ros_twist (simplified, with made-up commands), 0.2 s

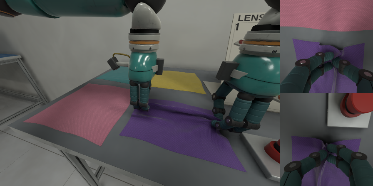R 397 -94 36, -1 0 -100, -99 -15 1, 0, tips 0 -7 143, 12 9 146, -12 7 144. L 384 93 34, -2 0 -100, 100 4 -2, 0, tips 0 20 143, 12 7 143, -12 7 143. Base. Head 20 32. Camera 189 31 208, 80 29 -53, 34 -94 0

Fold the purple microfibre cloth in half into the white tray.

right_twist: {linear: {x: 0.000, y: 0.000, z: 0.000}, angular: {x: 0.00, y: 0.00, z: 0.00}}
right_gripper: {position: 0.000}
right_thumb: {thumb_x: 0.000, thumb_y: 0.000, thumb_z: 0.000}
right_index: {index_x: 0.000, index_y: 0.000, index_z: 0.000}
right_middle: {middle_x: 0.000, middle_y: 0.000, middle_z: 0.000}
left_twist: {linear: {x: 0.006, y: 0.001, z: 0.016}, angular: {x: 0.00, y: 0.00, z: 0.00}}
left_gripper: {position: 0.000}
left_thumb: {thumb_x: 0.000, thumb_y: 0.000, thumb_z: 0.000}
left_index: {index_x: 0.000, index_y: 0.000, index_z: 0.000}
left_middle: {middle_x: 0.000, middle_y: 0.000, middle_z: 0.000}
cmd_vel: {linear: {x: 0.000, y: 0.000}, angular: {z: 0.00}}
head: {pan: 0.00, tilt: 0.00}
